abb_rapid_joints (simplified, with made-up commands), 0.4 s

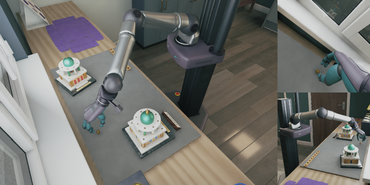R joints -9 75 58 61 -94 49 64, 664 387 62, 0 0 -100, 97 26 0, 30, tips 15 24 124, 24 69 125, 6 70 125, -10 40 66, -21 39 59. Torso joints 656. Base. Camera 603 901 798, -18 -66 -73, -96 27 -1
MoveAbsJ [-9.0,74.6,57.7,61.2,-94.4,48.7,63.7], v10, fine, tool0;
g_MoveTo 30.1;
Set_thumb [14.9,24.3,124.3];
Set_index [23.8,69.3,125.0];
Set_middle [6.1,69.6,125.0];
Set_ring [-9.8,40.4,66.0];
Set_little [-21.3,39.0,59.4];
Set_torso [656.2];
Set_base [0.0,0.0,0.0];

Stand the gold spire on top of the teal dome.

MoveAbsJ [-10.2,77.3,55.0,60.5,-96.5,46.4,66.8], v80, fine, tool0;
g_MoveTo 16.3;
Set_thumb [15.0,31.8,124.4];
Set_index [23.8,62.4,125.1];
Set_middle [6.0,61.6,125.1];
Set_ring [-9.8,40.6,66.0];
Set_little [-21.1,39.0,59.4];
